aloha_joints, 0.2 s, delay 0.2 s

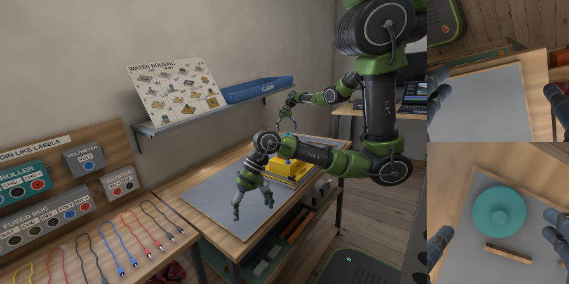R joints 24 40 49 32 -68 119, 690 -444 75, -4 -2 -100, -87 -50 5, 104, tips 0 -61 145, 12 60 147, -12 60 146. L joints 41 -17 131 -20 -79 -152, 298 456 124, -1 1 -100, 33 94 1, 109, tips 0 64 146, 12 -63 147, -12 -63 147. Torso joints 669. Base. Camera -71 866 586, 74 -58 -35, -66 -74 -16
[0.710, -0.291, 2.286, -0.345, -1.375, -2.659, 0.87, 0.000, 0.064, 0.146, 0.012, -0.063, 0.147, -0.012, -0.063, 0.147, 0.427, 0.698, 0.850, 0.561, -1.192, 2.079, 0.83, 0.000, -0.061, 0.145, 0.012, 0.060, 0.147, -0.012, 0.060, 0.146, 0.669, 0.000, 0.000, 0.000]

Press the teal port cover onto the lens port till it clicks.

[0.710, -0.291, 2.286, -0.345, -1.375, -2.659, 0.87, 0.000, 0.064, 0.146, 0.012, -0.063, 0.147, -0.012, -0.063, 0.147, 0.426, 0.701, 0.831, 0.564, -1.177, 2.070, 0.69, 0.000, -0.051, 0.145, 0.012, 0.051, 0.146, -0.012, 0.050, 0.146, 0.669, 0.000, 0.000, -0.001]
